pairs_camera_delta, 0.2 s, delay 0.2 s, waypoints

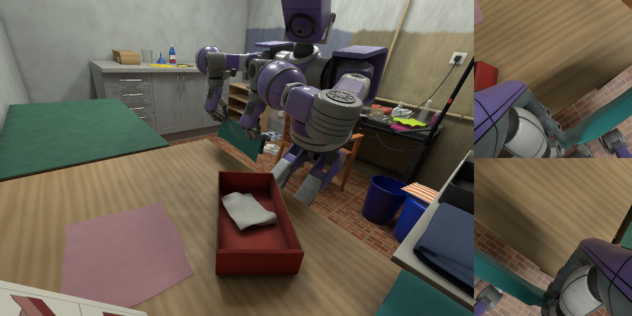R -52 -167 922, 43 56 71, -63 75 -21, 0, tips 14 36 125, 19 50 125, 3 50 126, -13 47 122. L 71 -90 798, 38 53 76, 68 -72 16, 0, tips 15 -37 125, 23 -50 125, 4 -52 126, -12 -47 122. Base. Camera 406, 8 -88 -46

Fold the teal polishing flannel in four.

R: position x=-2 y=+37 z=+20 thumb thumb_x=+3 thumb_y=+22 thumb_z=-8 index index_x=+0 index_y=-13 index_z=-5 middle middle_x=+1 middle_y=-6 middle_z=-3 ring ring_x=+0 ring_y=+1 ring_z=+0 | L: position x=-2 y=+37 z=+20 rotation rx=+0.0 ry=-0.1 rz=+0.0 thumb thumb_x=+2 thumb_y=-21 thumb_z=-7 index index_x=-3 index_y=+11 index_z=-4 middle middle_x=+1 middle_y=+6 middle_z=-3 ring ring_x=+0 ring_y=-1 ring_z=+0 | base forward=+0 left=+0 turn_left=+0.0
